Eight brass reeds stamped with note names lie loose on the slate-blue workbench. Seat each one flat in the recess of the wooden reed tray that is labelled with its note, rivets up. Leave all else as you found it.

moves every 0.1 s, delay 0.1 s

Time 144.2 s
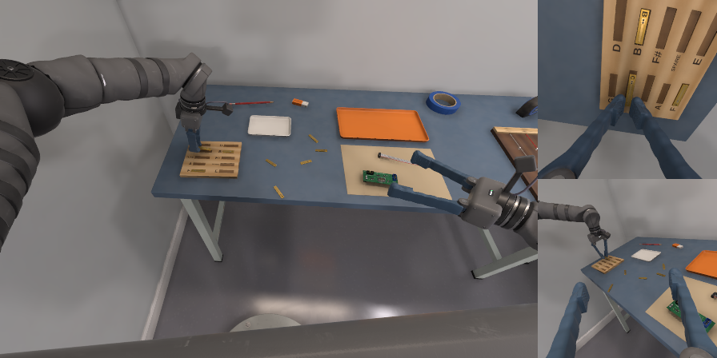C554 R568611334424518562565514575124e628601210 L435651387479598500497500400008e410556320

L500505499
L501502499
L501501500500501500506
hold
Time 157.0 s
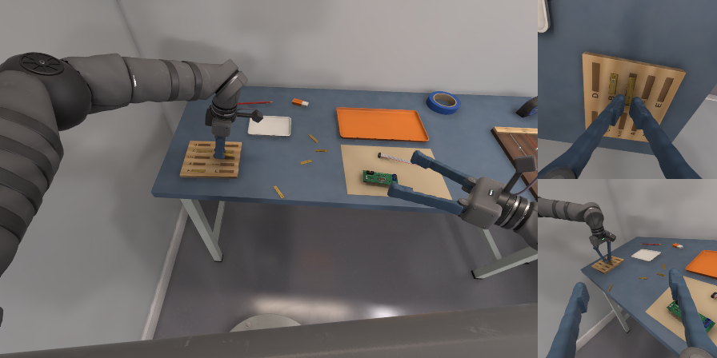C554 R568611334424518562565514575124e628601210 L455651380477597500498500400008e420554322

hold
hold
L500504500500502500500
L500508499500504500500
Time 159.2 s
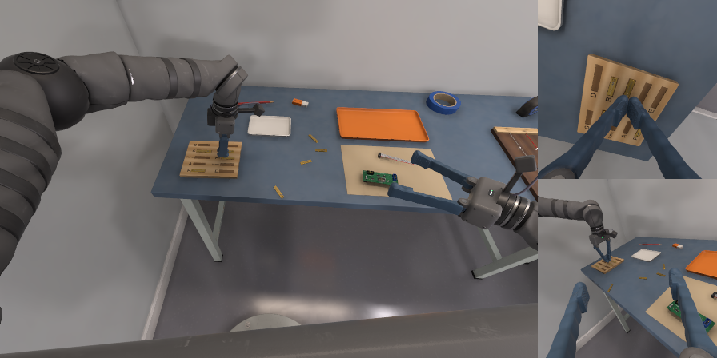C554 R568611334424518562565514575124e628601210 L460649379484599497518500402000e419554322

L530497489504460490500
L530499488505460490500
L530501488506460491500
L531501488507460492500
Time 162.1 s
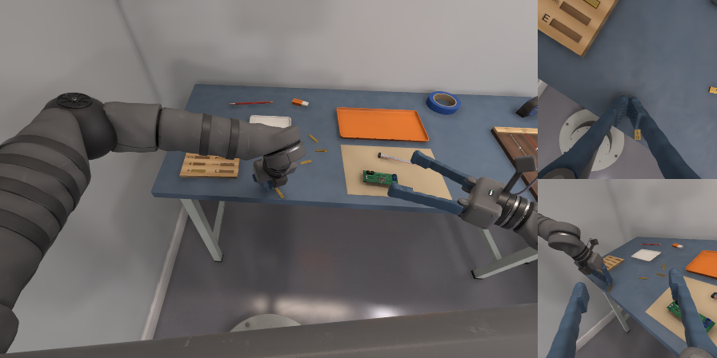C554 R568611334424518562565514575124e628601210 L495657355489595529594500535000e423569321

L519501508501531500500
L521501507501534500500
L520501504501532500500
L517501502501528500500
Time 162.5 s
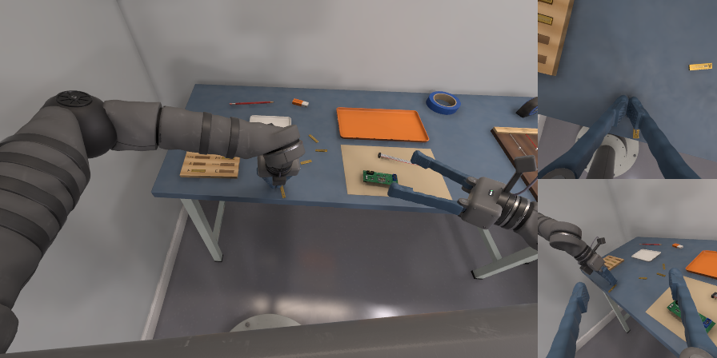C554 R568611334424518562565514575124e628601210 L501656357499595531600500502000e424568321

L511498501501520499500
L505493501500511499500
L501489505500501499500
L502489512500493500500
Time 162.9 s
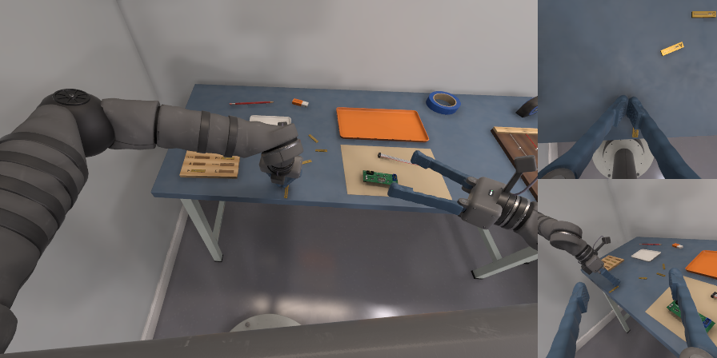C554 R568611334424518562565514575124e627601210 L505656358508595531597500476000e423567321

L505492519500487500500
L507496523501485500500
L506499520501487500500
L504500512501492500500
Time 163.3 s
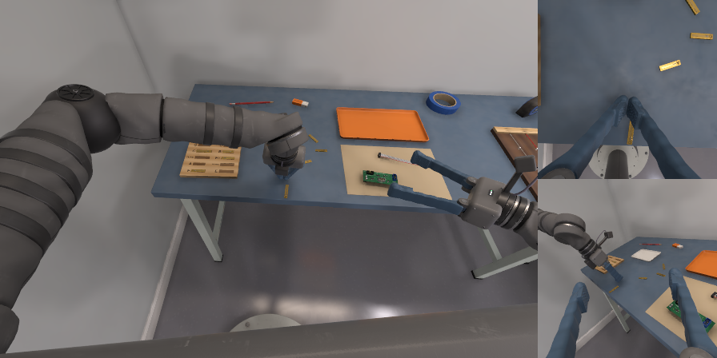C554 R568611334424518562565514575124e628601210 L506653363504595531599500487000e426566322

hold
hold
hold
L500503490
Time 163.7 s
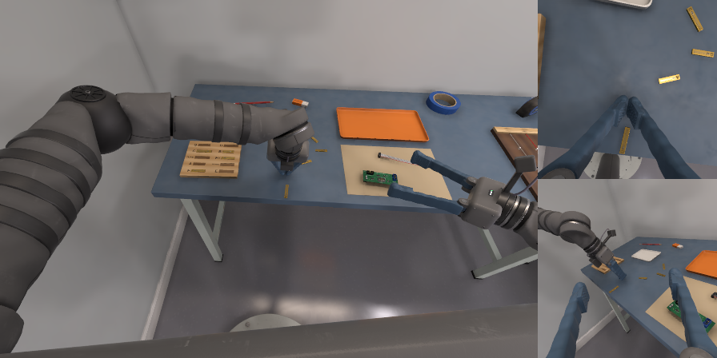C554 R568611334424518562565514575124e628601210 L507653366502595532600500494000e429566322

L500507481500499500500
L500510482
L500512489
L499508492
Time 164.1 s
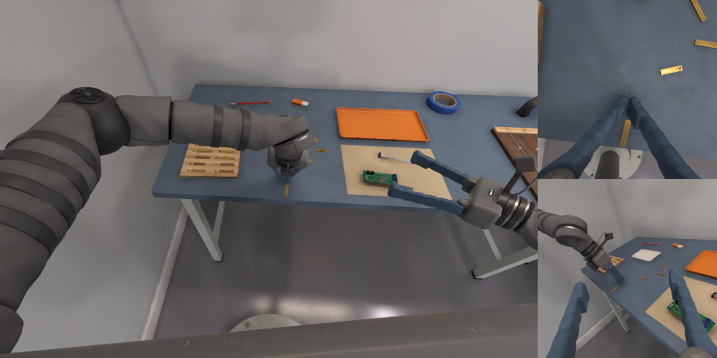C554 R568611334424518562565514575124e628601210 L507655362502595532600500494000e429567322

L499504490
L498501487499500500500
L498501486
L499501488
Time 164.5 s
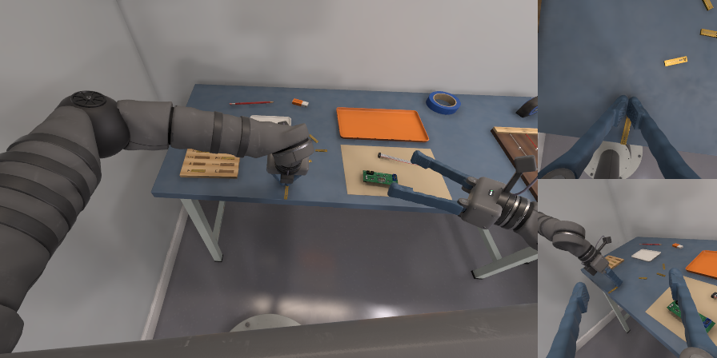C554 R568611334424518562565514575124e628601210 L507656359502595532600500495000e428568322

L499500491
L499495494
L499489496499500500520
L500487494495500500500
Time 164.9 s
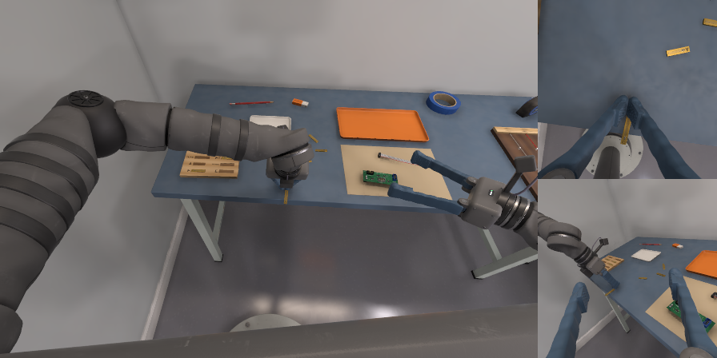C554 R568611334424518562565514575124e628601210 L507656355502595531600500494000e427568322

L500490487489500501500
L500496473484500501500
L500501463481500501500
L500505461481500501500
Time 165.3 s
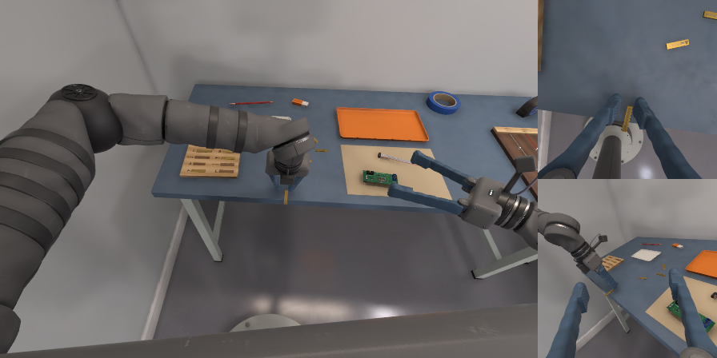C554 R568611334424518562565514575124e628601210 L506653351501598522600500495020e427566322

L500507468483500501500
L500506480488500501500
hold
L500501497
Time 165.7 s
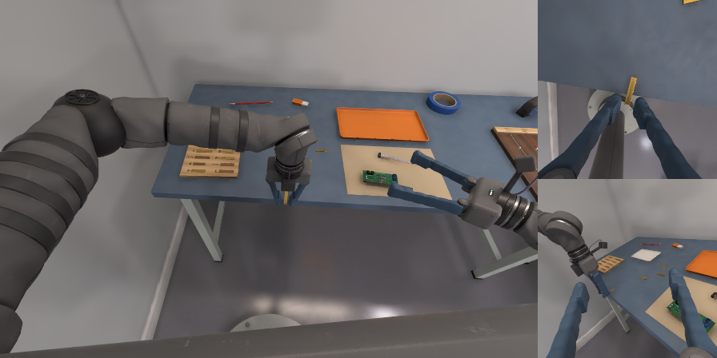C554 R568611334424518562565514575124e628601210 L506655339500600502600500495020e427568322

hold
hold
hold
L500506500
L500511500
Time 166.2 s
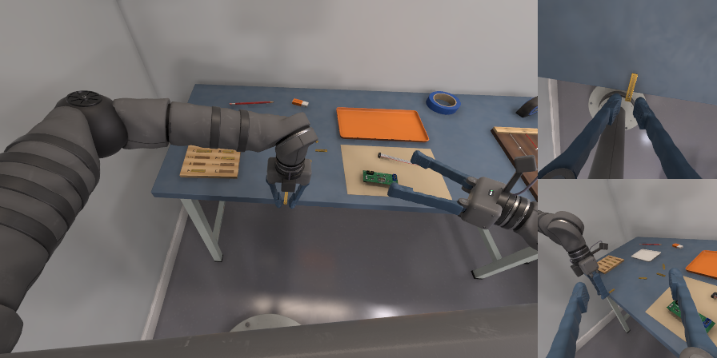C554 R568611334424518562565514575124e628601210 L506655339500600500600500495020e427568322

L500512500
L501507501500500500488
hold
hold
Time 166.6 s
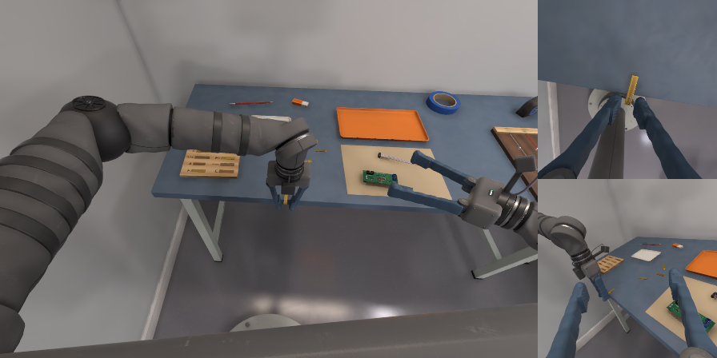C554 R568611334424518562565514575124e628601210 L507658339500600500600500495020e428570321

hold
hold
hold
hold
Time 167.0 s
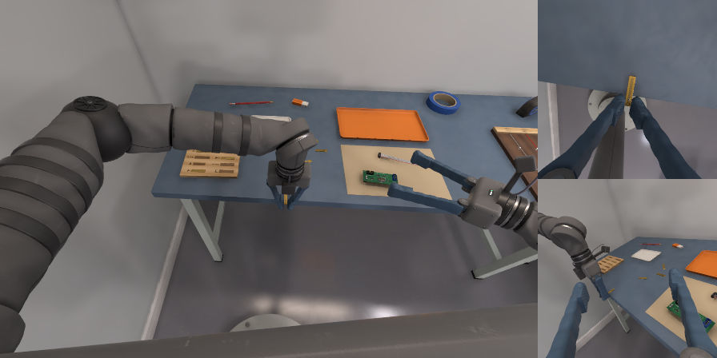C554 R568611334424518562565514575124e628601210 L507658339500600500600500495008e428571321

L499497500
L499494500500502500500
L495488505499508500500
L490484512498517500500
L480483524496525501500
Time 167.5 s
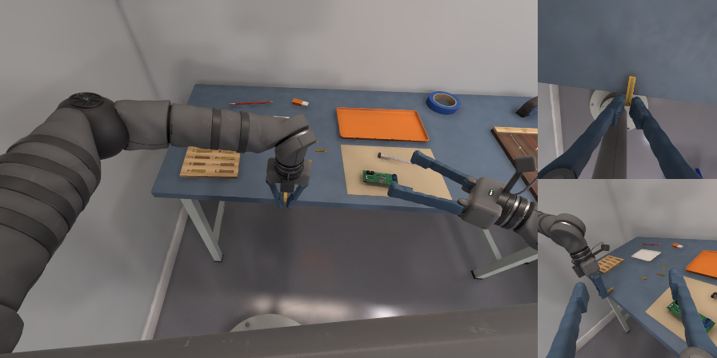C554 R568611334424518562565514575124e628601210 L506656340500600500599500489008e428569322

L471484534495530501500
L463487543495533502500
L458490548496534502500
L455492550496535503500
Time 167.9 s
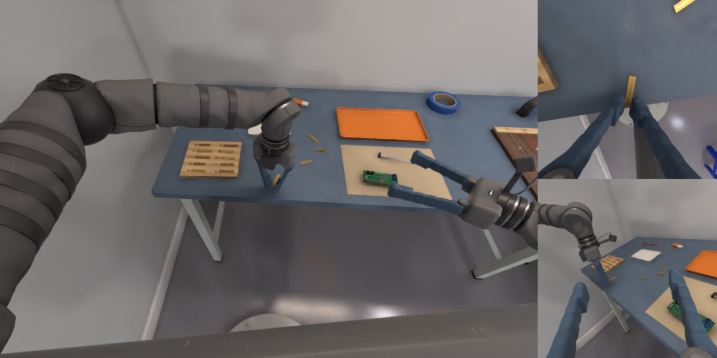C554 R568611334424518563565514575124e628601210 L496651351497600495589500455008e425562322

L454495551496535503500
L454496552497535503500
L454498552498535504500
L453499551498535504500
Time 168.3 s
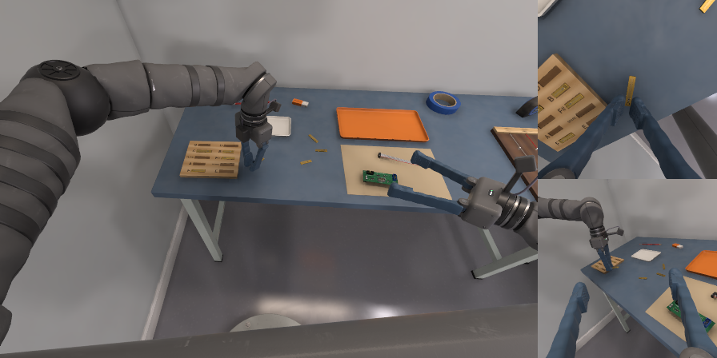C554 R568611334424518563565514575124e628601210 L480649369492599492564499423008e425557323

L454500550498535505500
L456502547499535505500
L461503541500534505500
L469505532500532504500
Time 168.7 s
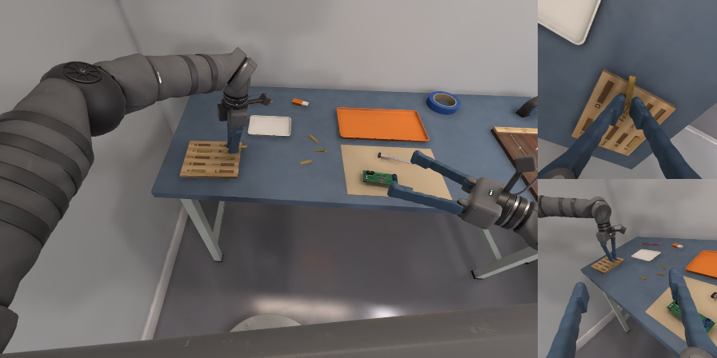C554 R568611334424518563565514575124e628601210 L464649386484599494528499404008e430558323

L478506523500527504500
L488505513501518503500
L495503506501509502500
hold
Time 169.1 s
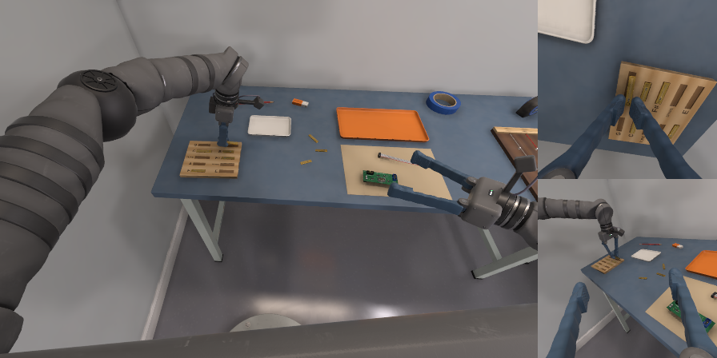C554 R568611334424518562565514575124e628601210 L457651393479598500499499400008e434561323

hold
hold
L500504500500501500500
L501508500
L501508500500501500500
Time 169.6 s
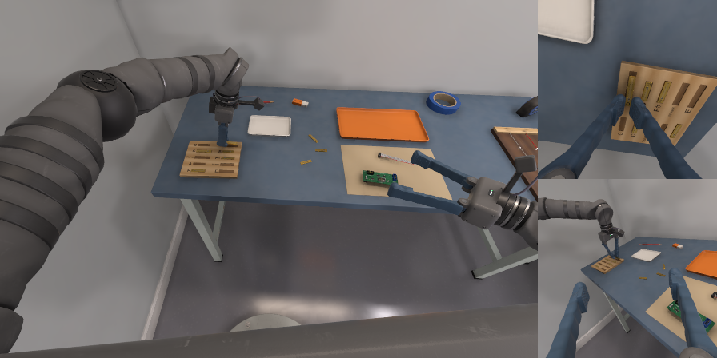C554 R568611334424518562565514575124e628601210 L456651393479598500497500400008e433561323

L502505501
hold
L501501500500500500506
hold
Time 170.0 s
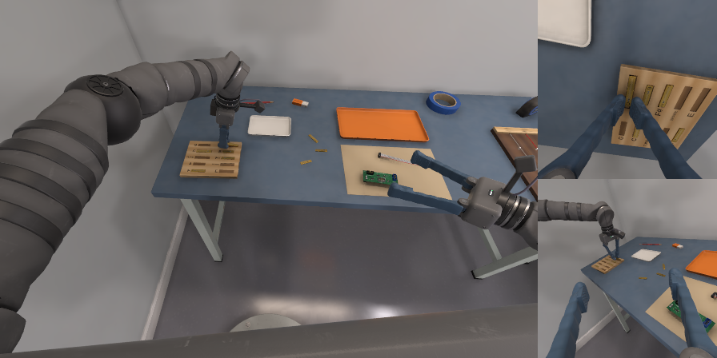C554 R568611334424518562565514575124e628601210 L457653394479598501496500400008e435562323

hold
hold
hold
hold
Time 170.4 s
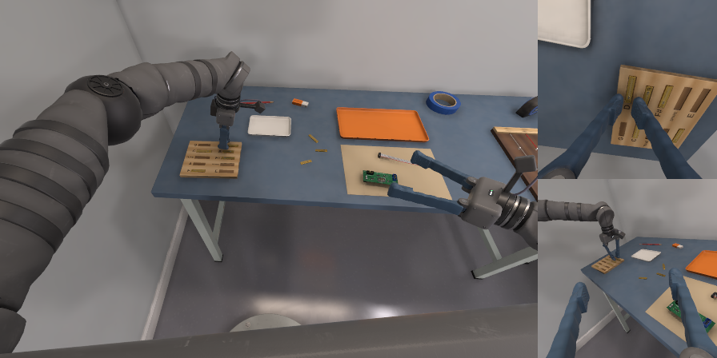C554 R568611334424518562565514575124e628601210 L457653393479598501496500400014e435562323

L500495500
L502491499500500500486
L510487497500497496500
L522487494500494493500
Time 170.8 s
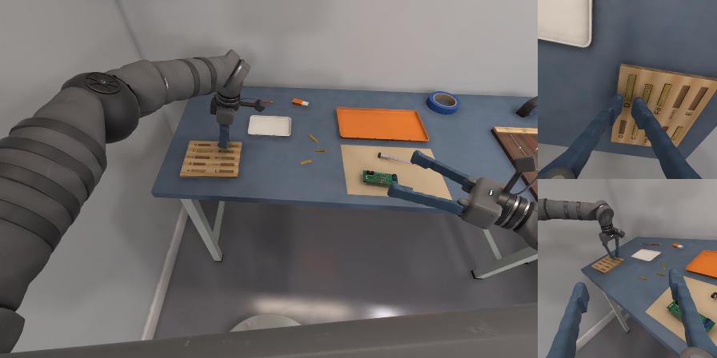C554 R568611334424518562565514575124e628601210 L457652393479598501497500400014e434561323

L537489491500491489500
L550493487500489486500
L557497484501488485500
L560499483502487484500
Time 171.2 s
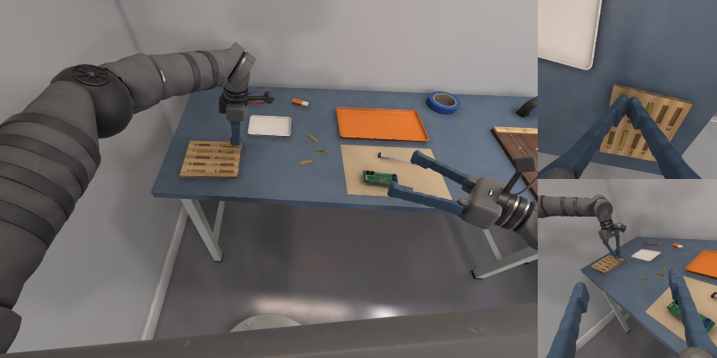C554 R568611334424518562565514575124e628601210 L470648390492600500507500400000e433559323

L560500484502487484500
L560501484503487484500
L560502484503487484500
L559503483504487484500
